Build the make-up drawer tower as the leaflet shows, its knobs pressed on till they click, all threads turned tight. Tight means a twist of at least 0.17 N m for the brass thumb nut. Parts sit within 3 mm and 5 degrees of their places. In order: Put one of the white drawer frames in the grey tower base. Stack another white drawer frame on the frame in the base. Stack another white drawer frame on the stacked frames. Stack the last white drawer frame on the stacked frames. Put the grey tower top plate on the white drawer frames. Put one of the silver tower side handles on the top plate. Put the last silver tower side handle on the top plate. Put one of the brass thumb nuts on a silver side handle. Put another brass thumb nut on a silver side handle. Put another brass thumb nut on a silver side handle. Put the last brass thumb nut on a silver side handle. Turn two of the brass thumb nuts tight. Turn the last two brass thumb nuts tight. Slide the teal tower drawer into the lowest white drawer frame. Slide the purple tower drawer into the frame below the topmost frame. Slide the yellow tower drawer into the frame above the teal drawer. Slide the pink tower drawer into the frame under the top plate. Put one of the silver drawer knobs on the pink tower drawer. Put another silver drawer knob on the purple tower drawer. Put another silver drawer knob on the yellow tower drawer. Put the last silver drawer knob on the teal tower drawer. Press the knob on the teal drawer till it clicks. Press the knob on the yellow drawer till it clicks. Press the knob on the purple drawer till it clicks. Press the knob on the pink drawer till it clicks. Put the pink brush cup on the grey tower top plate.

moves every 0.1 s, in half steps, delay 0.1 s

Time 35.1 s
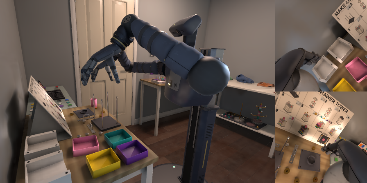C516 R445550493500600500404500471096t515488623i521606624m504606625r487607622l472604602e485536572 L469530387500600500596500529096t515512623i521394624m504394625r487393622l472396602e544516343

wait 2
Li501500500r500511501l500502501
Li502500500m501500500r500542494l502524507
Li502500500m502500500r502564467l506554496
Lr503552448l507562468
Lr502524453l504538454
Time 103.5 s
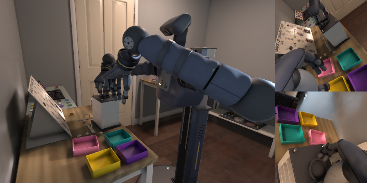C516 R456565458499600499485499401055t515511624i524581625m507581626r490543556l478542551e465544557 L487544379500600500560500420026t515474624i524433625m506433625r490460566l479461560e565525328

Rt500499500r500498507l501498506
Rr500500504l500499503
R499496502r500500503l500500503
R501472506r500500502l500500502
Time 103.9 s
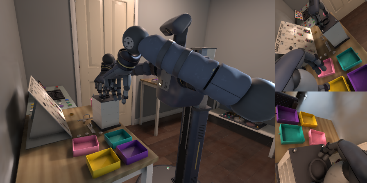C516 R456565458499600499485499401060t515509624i524584625m507584625r490541562l478539557e465544557 L487544379500600500560500420026t515474624i524433625m506433625r490460566l479461560e565525328

R502450514r500500502
R504450547500498500500r500500502
R508466583r500500502l501500501
R510474603500496500500
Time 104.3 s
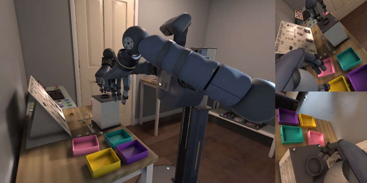C516 R457556464499600499486499401060t515509624i524584625m507584625r490541565l478539558e466540560 L487544379500600500560500420026t515474624i524433625m506433625r490460566l479461560e565525328

R511478608
R512480607501496498500
R510480606501494498500
R510480606501494498500
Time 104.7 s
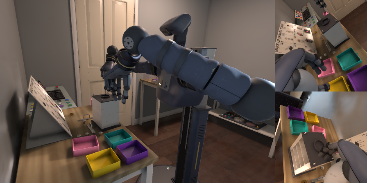C516 R459552487499600499488499401060t515509624i524584625m507584625r490541566l479540559e480537578 L487544379500600500560500420026t515474624i524433625m506433625r490460566l479461560e565525328

R511480608501496498500
R511480608501496498500
R510480606501496498500
R509480592501496498500
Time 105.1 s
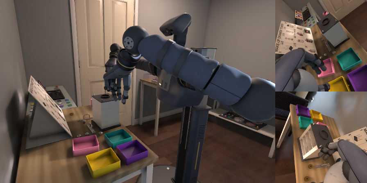C516 R462547510500600499492499400060t515509624i524584625m507584625r490541566l479540559e501529593 L487544379500600500560500420026t515474624i524433625m506433625r490460566l479461560e565525328

R507484577e564476523
R505490555501498498500
R503494535
R502498517
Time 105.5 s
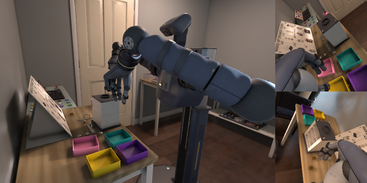C516 R463544525500600499494499400060t515509624i524584625m507584625r490541566l479540559e516524598 L487544379500600500560500420026t515474624i524433625m506433625r490460566l479461560e565526328

hold
R500500500
hold
hold
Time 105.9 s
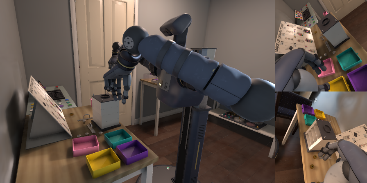C516 R463544526501600500494500400060t515509624i524584625m507584625r490541566l479540559e518523598 L487544379500600500560500420026t515474624i524433625m506433625r490460566l479461560e565526328

R500492500e498494499 L500492500e503488500
R500480500e500480500 L500480500e503474500
R501466498e500466500 L500466500e503464500
R501454498e496462499 L500454500e498458499
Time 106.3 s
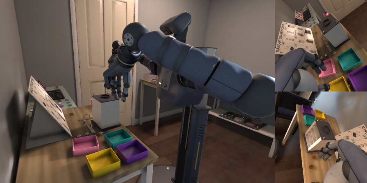C516 R463541526501600500494500400060t515509624i524584625m507584625r490541566l479540559e517521598 L487541379500600500560500420026t515474624i524433625m506433625r490460566l479461560e565523328

R500446500e494460498 L500448500e497456500
R499452502e496460499 L500452500e497458500
R500460500e500460500 L500458500e500460500
R500460500e500460500 L500460500e500460500
